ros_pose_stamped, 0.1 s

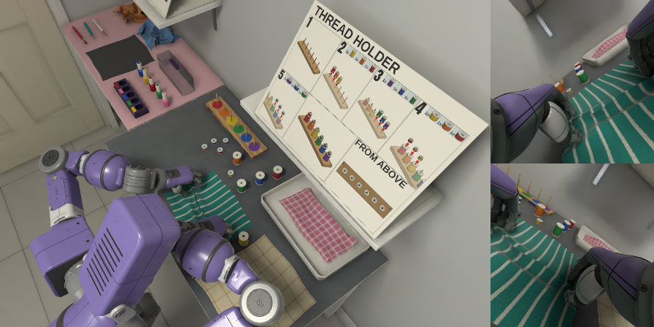R 478 50 16, 10 -1 -99, 99 -11 10, 21, tips 15 32 124, 21 68 125, 4 68 125, -13 69 122. L 506 231 19, 22 -3 -97, -97 11 -22, 28, tips 15 -26 124, 21 -69 125, 4 -70 125, -13 -68 122. Base. Camera 274 -368 1081, 34 45 -83, 79 -61 0
right_pose: {position: {x: 0.4776, y: 0.0501, z: 0.0161}, orientation: {x: 0.746, y: 0.664, z: 0.034, w: 0.038}}
right_gripper: {position: 0.0212}
right_thumb: {thumb_x: 0.0153, thumb_y: 0.0318, thumb_z: 0.1235}
right_index: {index_x: 0.0210, index_y: 0.0679, index_z: 0.1253}
right_middle: {middle_x: 0.0042, middle_y: 0.0682, middle_z: 0.1253}
right_ring: {ring_x: -0.0127, ring_y: 0.0687, ring_z: 0.1219}
left_pose: {position: {x: 0.5061, y: 0.2306, z: 0.0191}, orientation: {x: -0.664, y: 0.740, z: -0.084, w: 0.075}}
left_gripper: {position: 0.0282}
left_thumb: {thumb_x: 0.0154, thumb_y: -0.0265, thumb_z: 0.1237}
left_index: {index_x: 0.0209, index_y: -0.0694, index_z: 0.1254}
left_middle: {middle_x: 0.0039, middle_y: -0.0699, middle_z: 0.1254}
left_ring: {ring_x: -0.0128, ring_y: -0.0677, ring_z: 0.1218}
base: {forward: 0.0000, left: 0.0000, turn_left: 0.000}

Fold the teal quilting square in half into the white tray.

right_pose: {position: {x: 0.4759, y: 0.0505, z: 0.0151}, orientation: {x: 0.745, y: 0.665, z: 0.034, w: 0.038}}
right_gripper: {position: 0.0245}
right_thumb: {thumb_x: 0.0151, thumb_y: 0.0280, thumb_z: 0.1245}
right_index: {index_x: 0.0211, index_y: 0.0668, index_z: 0.1253}
right_middle: {middle_x: 0.0041, middle_y: 0.0667, middle_z: 0.1253}
right_ring: {ring_x: -0.0127, ring_y: 0.0670, ring_z: 0.1219}
left_pose: {position: {x: 0.5020, y: 0.2309, z: 0.0176}, orientation: {x: -0.664, y: 0.740, z: -0.085, w: 0.074}}
left_gripper: {position: 0.0144}
left_thumb: {thumb_x: 0.0162, thumb_y: -0.0360, thumb_z: 0.1217}
left_index: {index_x: 0.0209, index_y: -0.0622, index_z: 0.1239}
left_middle: {middle_x: 0.0039, middle_y: -0.0662, middle_z: 0.1243}
left_ring: {ring_x: -0.0128, ring_y: -0.0642, ring_z: 0.1218}
base: {forward: -0.0001, left: 0.0000, turn_left: 0.000}
